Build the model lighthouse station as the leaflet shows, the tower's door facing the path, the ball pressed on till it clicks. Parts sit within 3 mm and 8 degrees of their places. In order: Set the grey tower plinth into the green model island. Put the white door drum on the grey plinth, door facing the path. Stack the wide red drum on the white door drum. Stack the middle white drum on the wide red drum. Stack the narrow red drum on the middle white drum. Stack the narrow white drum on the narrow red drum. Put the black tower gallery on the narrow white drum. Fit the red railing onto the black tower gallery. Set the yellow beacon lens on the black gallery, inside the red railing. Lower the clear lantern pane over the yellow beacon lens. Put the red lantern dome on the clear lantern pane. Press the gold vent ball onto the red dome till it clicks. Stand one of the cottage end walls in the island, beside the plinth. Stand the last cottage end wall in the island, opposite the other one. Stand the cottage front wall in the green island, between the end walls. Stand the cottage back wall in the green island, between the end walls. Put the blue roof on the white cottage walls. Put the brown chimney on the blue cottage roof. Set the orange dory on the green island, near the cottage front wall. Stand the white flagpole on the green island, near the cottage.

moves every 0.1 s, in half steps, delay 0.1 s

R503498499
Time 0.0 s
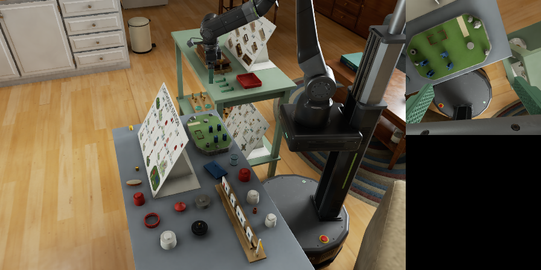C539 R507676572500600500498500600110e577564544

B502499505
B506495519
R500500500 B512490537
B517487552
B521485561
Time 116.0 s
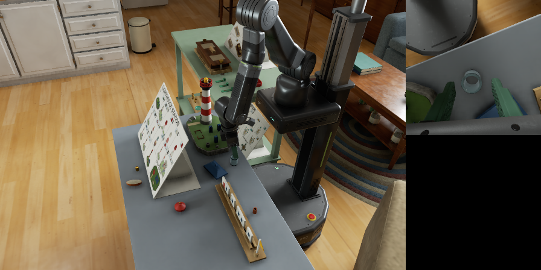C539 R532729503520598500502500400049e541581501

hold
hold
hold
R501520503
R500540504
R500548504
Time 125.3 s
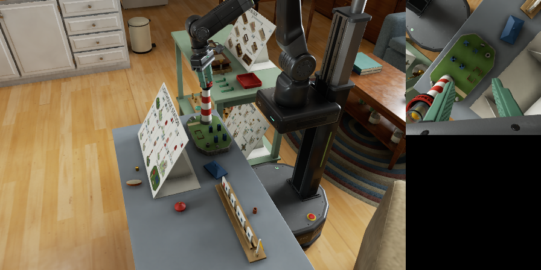C539 R503667535517598492455501411059e564550548

R499542398501500507500
R501540399501502507500
R501540399501502507500
R501540399501502507500
R501542399501502507500
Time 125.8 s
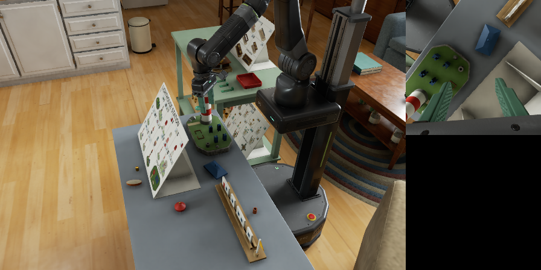C539 R503678508511599495454500411058e559555534

R501542399502502505500
R498542400502500505500
R496544401501500507500
R495546403501502507500
R490546403501502507500
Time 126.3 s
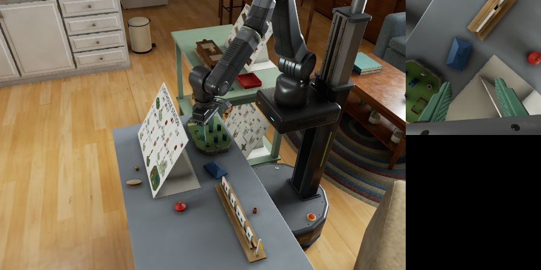C539 R502689480506600498453501412058e554564515

R488548404501502507500
R484552409502500505500
R478556413502500505500
R469560424
R459562437
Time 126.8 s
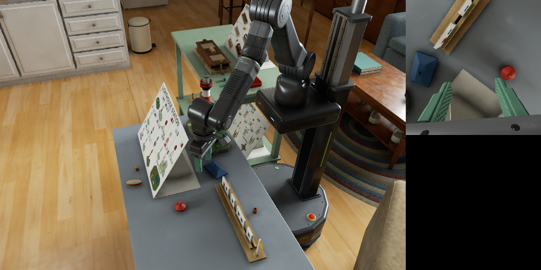C539 R498703455501600501452501412058e549579496

R446564458
R436566476
R432568487
R437568491
R454558496
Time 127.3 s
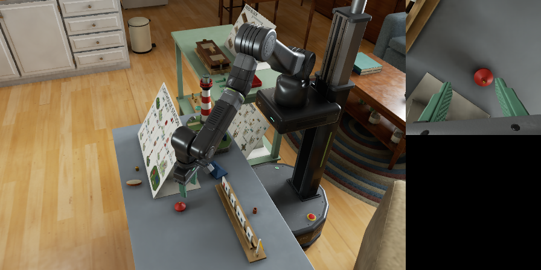C539 R484721443500600501452501412058e538600485

R474542500
R489520500
hold
hold
hold
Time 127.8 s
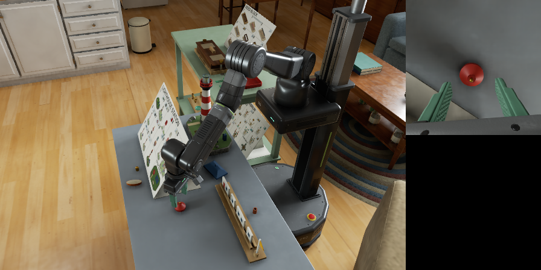C539 R477731442500600500452500412058e532610483

hold
R501498503
R500496504
hold
R500498504
hold
R501498503
R501500503
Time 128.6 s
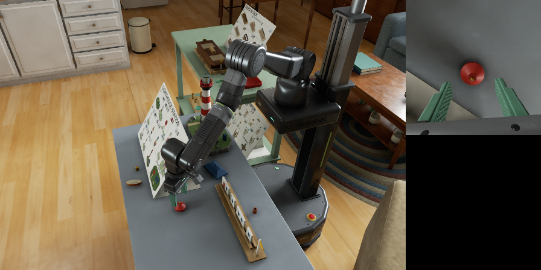C539 R476731443500600500452500412058e532610483

R501512503
R500528504
R500544504
R501552503497500501500
R503546503
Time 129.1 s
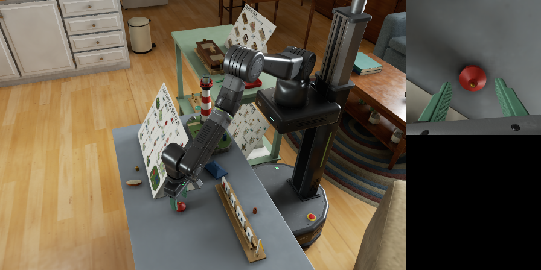C539 R476738443500600500452500412058e531614482

R501534503
R501518503
hold
hold
hold
R502498501500500500479
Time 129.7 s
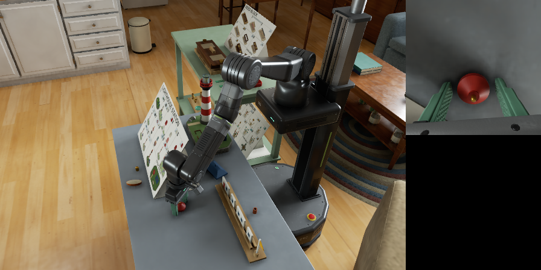C539 R476745443500600499452499412058e530619481

hold
hold
hold
hold
hold
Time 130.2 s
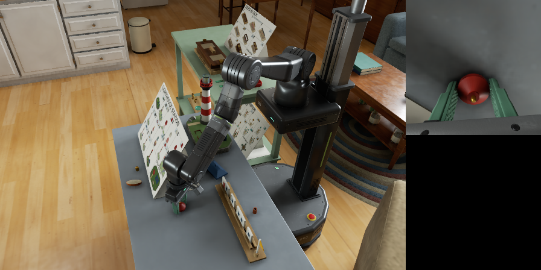C539 R477745443500600500452499412041e530619481

hold
R499496502500500500496
hold
R501498503
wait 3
R506476502
R511454505
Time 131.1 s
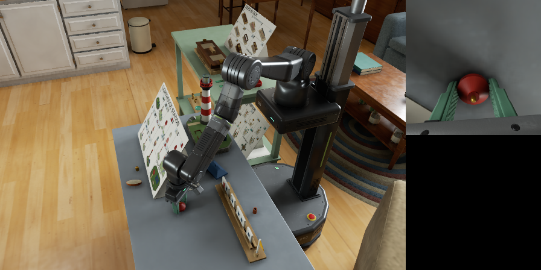C539 R477744443500600500452500412041e530619481

R527428509
R541412511
R551400513
R556402517
R555404525
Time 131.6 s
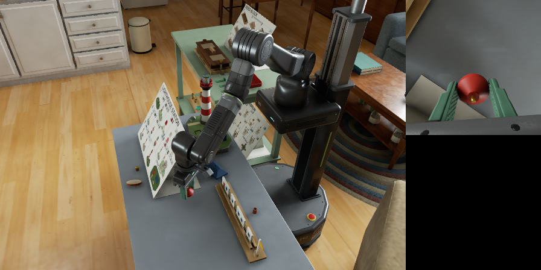C539 R486723445499600499452499412041e537601485

R553408535
R548414552
R540422571501498498500
R531432587
R523440596
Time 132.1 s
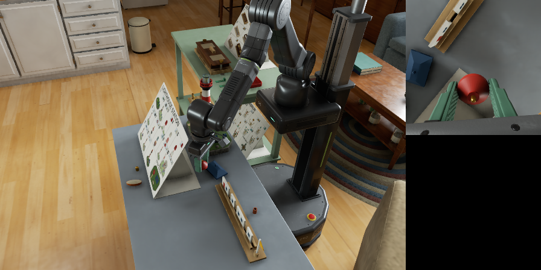C539 R498701458500600499453499412041e549578497

R518448603
R512456607
R509462610
R506466611
R504466610
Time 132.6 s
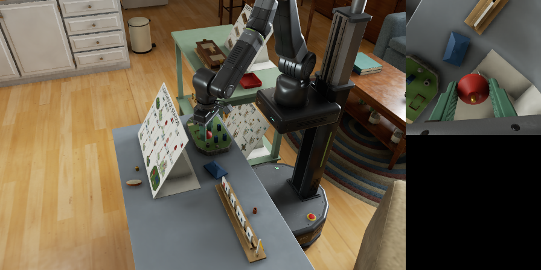C539 R502689486500600499453499412041e555563516

R504466610502498501500
R504464610
R502464611
R502462611
R501462608
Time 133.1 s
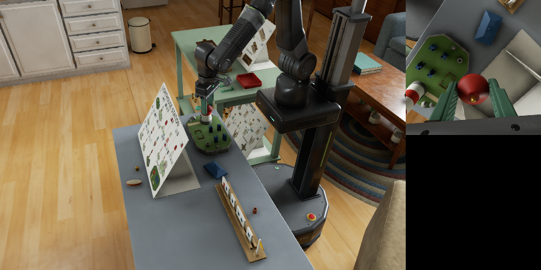C539 R503679515500600499454499411041e562554534

R501460608
R499458608
R497458607
R497458607
R497460607
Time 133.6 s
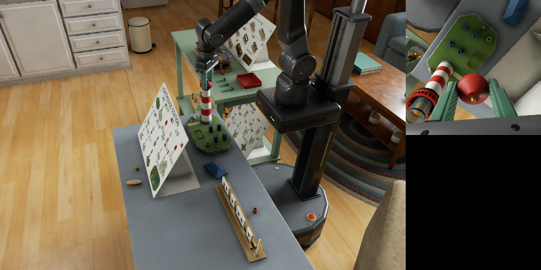C539 R503669543500600499454499411041e570548549

R497468607502498501500
R496486598
R497506585
R497524555
R497532527
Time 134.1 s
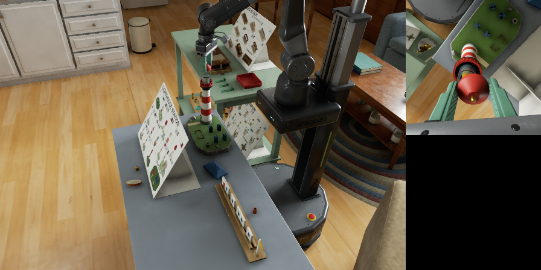C539 R502665568499600499454499411041e573547557

R499522508
R501508503500500500500
hold
hold
hold
hold
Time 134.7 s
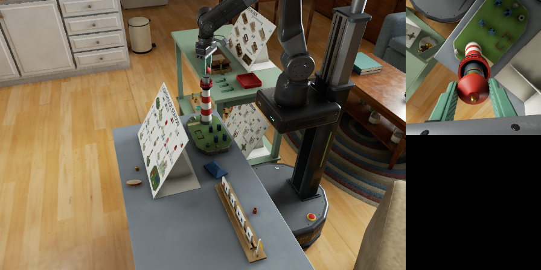C539 R502669570499600500454499411041e569548558

R501500498
hold
R501500498
hold
R501498498
hold
R503504499
R503514499
R503518499
R503518499
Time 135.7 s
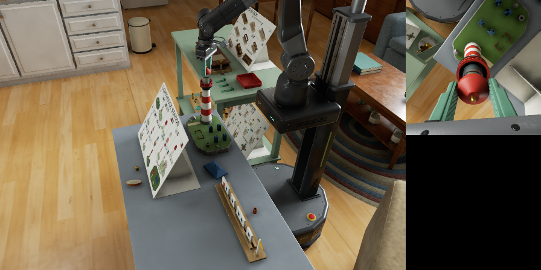C539 R502671570499600500454499411041e568548557

R503514499
R502512501
R502508501
hold
hold
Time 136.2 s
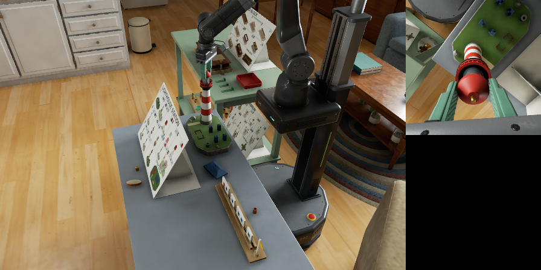C539 R502675570500600500454499411041e565549557

R503500499500500500517
hold
hold
R500500500
hold
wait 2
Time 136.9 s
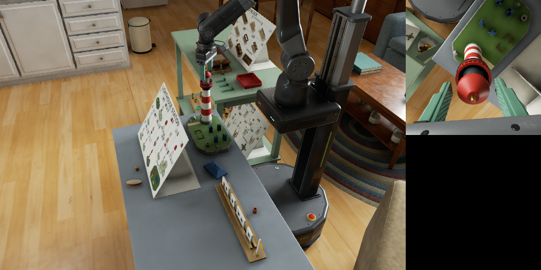C539 R502675570500600500454499411058e565549557

hold
R503478499
R503454499
R501426498
R495410496
R482408486
R469422476
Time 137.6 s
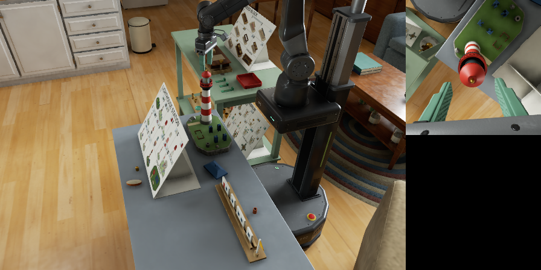C539 R501660570499600500454499411058e575547558

R451450462
R434478451
R422508442
R418528438500502500472
R418540436
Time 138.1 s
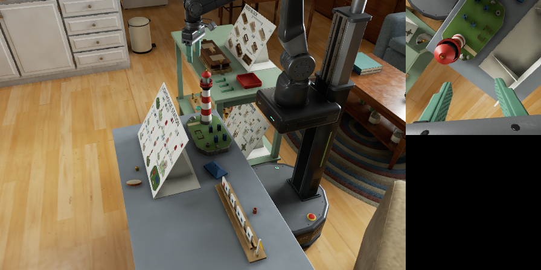C539 R487650559500600500454500411058e569548555

R421544435
R425548434
R427552435
R429556436
R432558435
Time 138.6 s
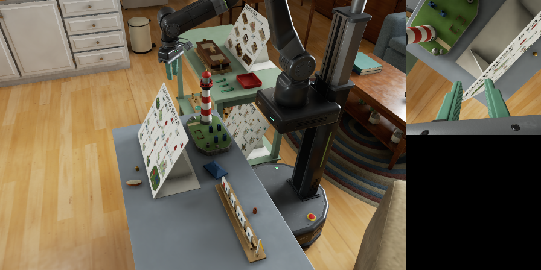C539 R465662542500600500454500411030e546558546

R436560435
R440560432
R441562432499502502500
R442564431
R445564430
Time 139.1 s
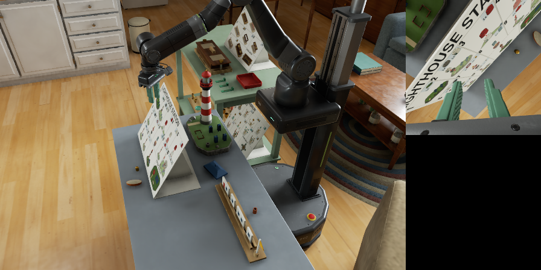C539 R448678523500600500453500412030e527573534

R448564427
R453566426
R456570428
R463578437
R471590449
